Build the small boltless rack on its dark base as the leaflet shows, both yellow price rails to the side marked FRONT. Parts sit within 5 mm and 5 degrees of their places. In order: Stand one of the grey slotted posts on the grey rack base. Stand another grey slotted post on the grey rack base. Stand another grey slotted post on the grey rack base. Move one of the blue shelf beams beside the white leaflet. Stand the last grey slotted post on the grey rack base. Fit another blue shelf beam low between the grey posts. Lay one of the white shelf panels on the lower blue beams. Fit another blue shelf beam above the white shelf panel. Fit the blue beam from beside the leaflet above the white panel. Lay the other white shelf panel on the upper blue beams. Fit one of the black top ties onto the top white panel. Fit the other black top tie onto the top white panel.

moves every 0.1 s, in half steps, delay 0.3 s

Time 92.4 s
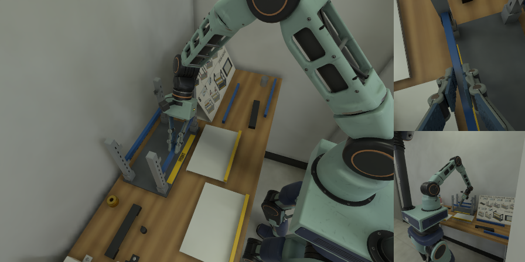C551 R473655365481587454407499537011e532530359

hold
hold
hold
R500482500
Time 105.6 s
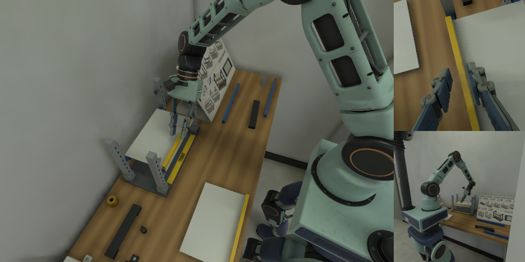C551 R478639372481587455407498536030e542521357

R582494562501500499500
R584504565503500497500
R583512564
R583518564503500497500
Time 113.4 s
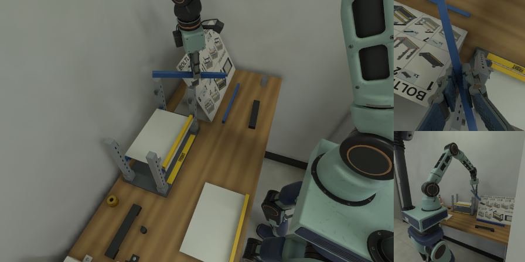C551 R487612412507598517539513409011e551513353

R410494449507450484500
R411498448507454484500
R413504449505456486500
R417510450504462487500
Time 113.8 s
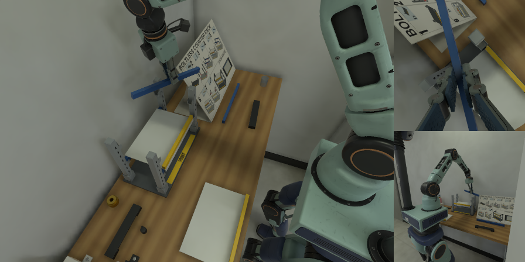C551 R468610401510596526572511431011e539519350

R433512457503470489500
R444514463501476490500
R460514472501484493500
R473510482501490496500
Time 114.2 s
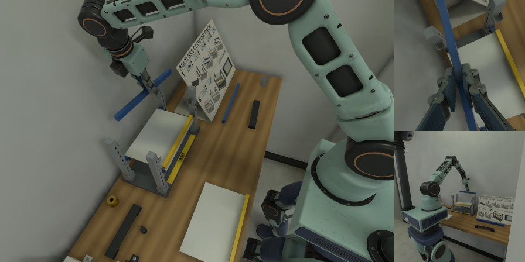C551 R451611391512594532589504454011e526529347

R486504492501494499500
R493502496
R499500499500498500500
hold
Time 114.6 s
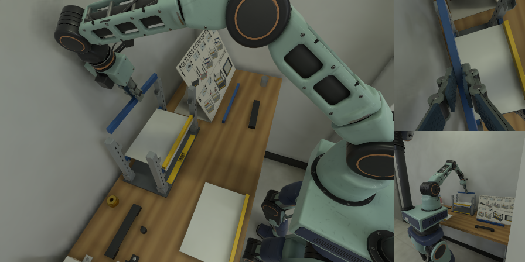C551 R444613386513593534593500463011e520534345

hold
R500500500
R500502500
R501508501
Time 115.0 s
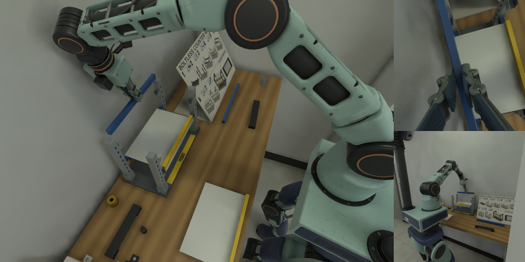C551 R444613386513593535593500464011e520534345

R501514501
R501516501
R501516501
R501516501
R500518500
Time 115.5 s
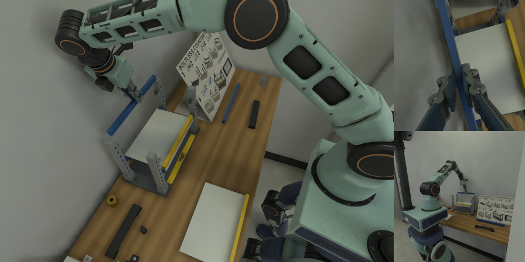C551 R444616386513593534593500463011e520535345

R500524500
R500530500
R500528500
R500524500
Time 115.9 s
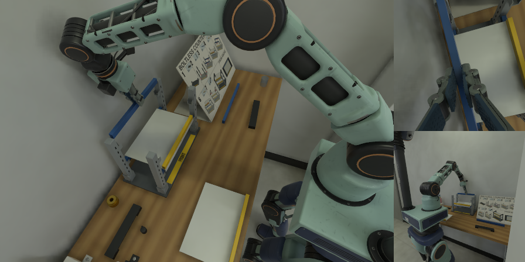C551 R444620387513593534593500463011e519536346

R500516500
R500510500
R500504500
hold
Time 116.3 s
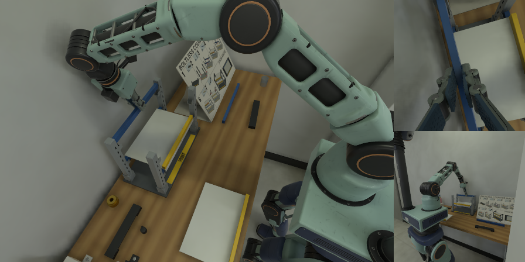C551 R444626387513593535593500463011e518537346

hold
R500500500
R500504500
R501508499
R501510499
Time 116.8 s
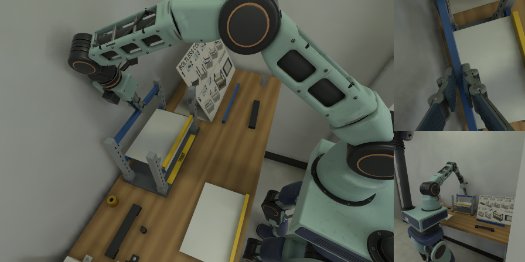C551 R444627387513593535593501464011e518537346

R500510500
R500512500
R499512499
R501510499
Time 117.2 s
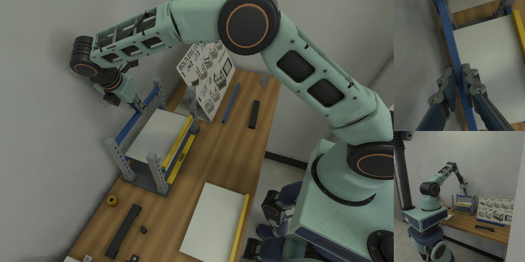C551 R444629387513593535593501464011e518538346

R500508500
R500508500
R500508500
hold
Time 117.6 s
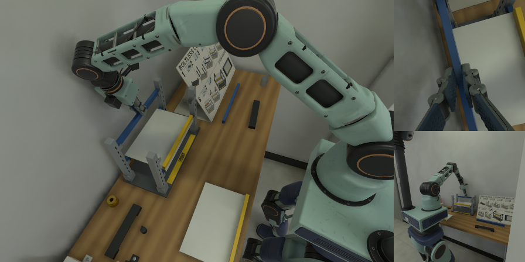C551 R444631386513593535593501464011e517539347

hold
R500500500
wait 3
R500500500500500500517
hold
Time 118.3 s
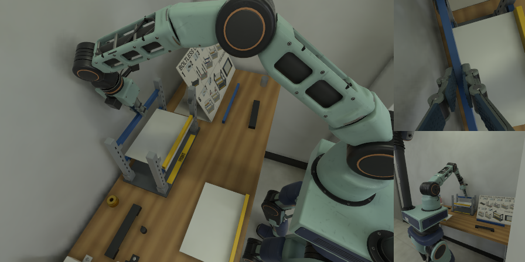C551 R444632386513593535593501464011e517539347

hold
hold
hold
hold
hold
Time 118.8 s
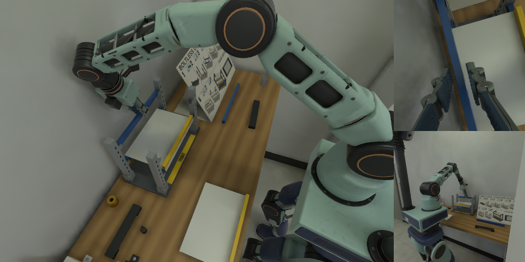C551 R444632386513593535593501464028e517539347

hold
R500480500
R501458499
R506446503
R514450511
R532452525
